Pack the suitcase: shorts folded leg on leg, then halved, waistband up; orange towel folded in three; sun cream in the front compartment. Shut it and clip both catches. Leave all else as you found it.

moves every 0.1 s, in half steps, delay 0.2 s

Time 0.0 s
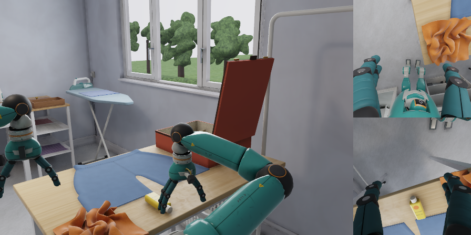C515 R502631463500600501408500462126t500425646i512574647m488574647e559592419 L391605441500600499592501539126t500575645i512426647m488426647e348562382

hold
R500496500 L500496500
R500488500e500490500 L500486500e498500504
R500476500e500480500 L502474498e498496508
R500464500e500474502 L500466498e500486506
R500456500502500500500e498476504 L500456500e502478504
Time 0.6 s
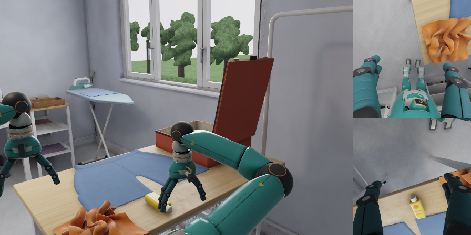C515 R502628463500600501408500462126t500425646i512574647m488574647e559590419 L391602441500600499592501539126t500575645i512426647m488426647e348562383

R500446500e498474506 L500446500e506470502
R500448500e496470506 L500448498502500502500e506466500
R500456500e498470504 L500456498e504466498
R500458500e498468502 L500458500e506464498
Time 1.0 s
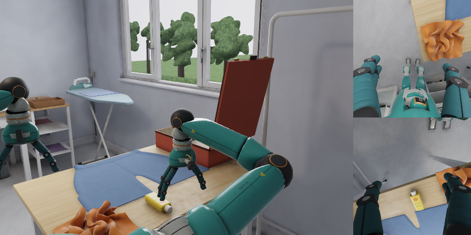C515 R502617463500600502408501462126t500425646i512574647m488574647e559584420 L391591441499600500592501539126t500575645i512426647m488426647e349555383

R500458500e498466500 L500458500e506462498
R500456500e498464500 L502456498e506460496
R500450498502500500500e498460500 L500450498e508456494
R500452498e498460498 L500452500502500500500e508456492
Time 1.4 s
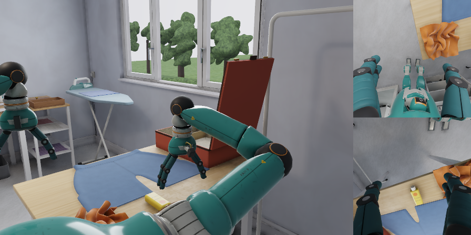C515 R502607463500600502408500462126t500425646i512574647m488574647e558576421 L391581440499600500592501539126t500575645i512426647m488426647e350547383

R500458500e498462498 L500458500e508458492
R500460500e498462498 L500460498e510458493
R500458500e498462496 L500456498e513456491
R498456498e498462496 L500456498e515456489
